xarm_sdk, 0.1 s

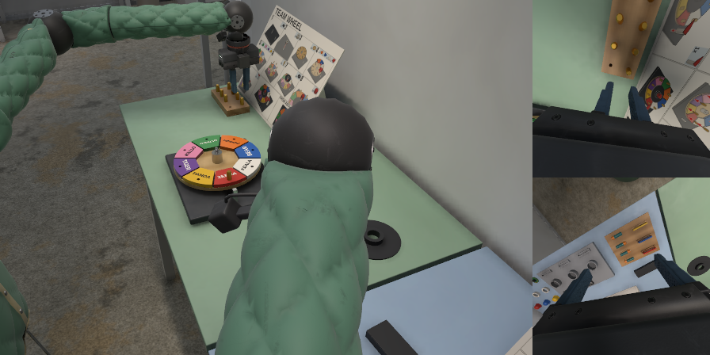R 598 -265 287, 0 0 -100, 11 99 0, 110. L 726 690 92, -1 -1 -100, 98 17 -1, 28. Base. Camera 474 -559 706, 21 77 -60, 97 -26 -1
right.set_servo_cartesian([598.3, -265.4, 287.2, -179.9, -0.1, 173.6])
right.set_gripper_position(850)
left.set_servo_cartesian([726.3, 690.3, 92.1, -179.6, 0.6, 100.0])
left.set_gripper_position(215)
base.move(0.0, 0.0, 0.0)

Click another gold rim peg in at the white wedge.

right.set_servo_cartesian([598.2, -265.6, 287.0, -180.0, -0.1, 173.6])
left.set_servo_cartesian([733.4, 711.0, 81.7, -179.9, 0.0, 98.0])
